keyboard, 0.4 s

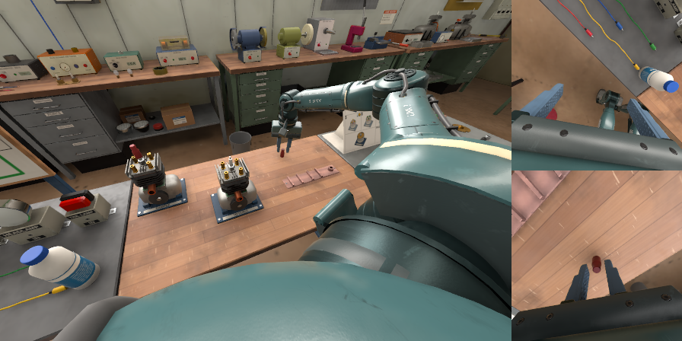R 116 457 587, -1 100 1, -100 -1 8, 28. L -532 239 -57, 1 100 0, 61 0 79, 110. Base. Head -40 45. Camera 498, 0 71 71, 100 0 0

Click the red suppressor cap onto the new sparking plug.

R> x28
